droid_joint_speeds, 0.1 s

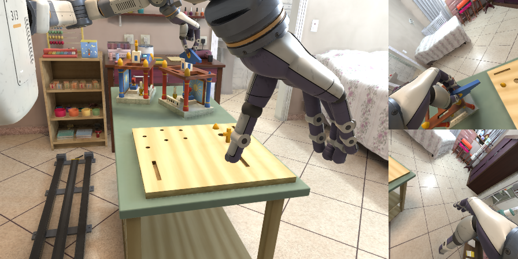R joints 5 110 -2 116 -89 51 -149, 484 -419 287, 0 0 -100, 100 0 0, 96, tips 15 -12 123, 21 106 124, 4 106 125, -13 107 122, -28 104 102. L joints 83 72 -68 102 63 -74 44, 589 422 282, 8 2 -100, -97 -24 -8, 6, tips 15 -35 125, 24 -57 125, 6 -56 126, -10 -41 61, -22 -40 55. Torso joints 672. Base. Camera 294 -704 439, 26 89 -38, 96 -26 5

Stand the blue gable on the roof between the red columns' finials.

[0.00, 0.00, 0.00, 0.00, 0.00, 0.00, 0.00, 0.00, 0.000, 0.000, 0.000, 0.000, 0.000, 0.000, 0.000, 0.000, 0.000, 0.000, 0.000, 0.000, 0.000, 0.000, 0.000, 0.03, 0.27, 0.17, -0.33, 0.24, 0.08, -0.46, 1.00, 0.000, 0.000, 0.000, 0.000, 0.000, 0.000, 0.000, 0.000, 0.000, 0.000, 0.000, 0.000, 0.000, 0.000, 0.000, 0.000, 0.000, 0.000, 0.00]
